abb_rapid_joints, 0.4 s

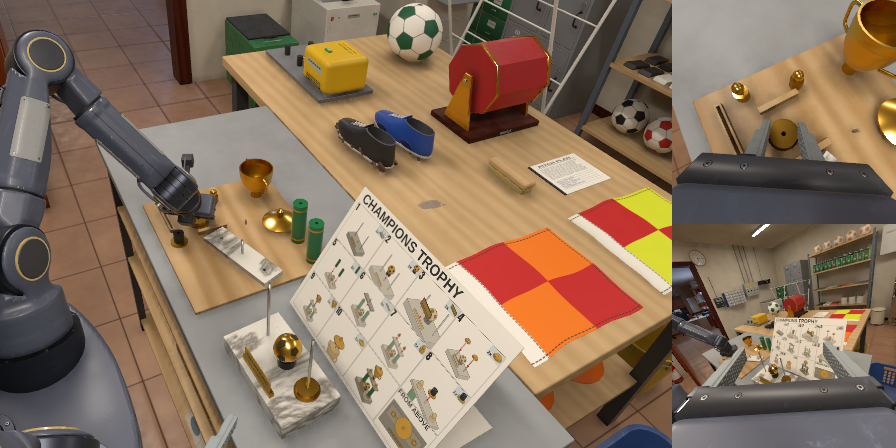R joints 19 -18 -45 120 58 92 64, 283 -343 358, 75 66 -7, 65 -75 -12, 110. L joints 48 37 37 121 67 -58 124, 442 412 31, 33 50 -80, 83 -56 0, 38. Torso joints 540. Base. Camera 155 -562 876, 44 62 -65, 86 -50 10
T_ROB_R: MoveAbsJ [18.6,-18.1,-45.5,119.7,58.2,92.1,63.7], vmax, fine, tool0;
T_ROB_R: g_MoveTo 110.0;
T_ROB_L: MoveAbsJ [48.1,37.1,36.9,120.6,67.3,-57.7,124.3], vmax, fine, tool0;
T_ROB_L: g_MoveTo 38.0;
Set_torso [540.2];
Set_base [0.0,0.0,0.0];

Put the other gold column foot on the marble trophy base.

T_ROB_L: MoveAbsJ [47.9,36.4,37.2,120.8,68.1,-57.7,124.0], vmax, fine, tool0;
T_ROB_L: g_MoveTo 0.0;
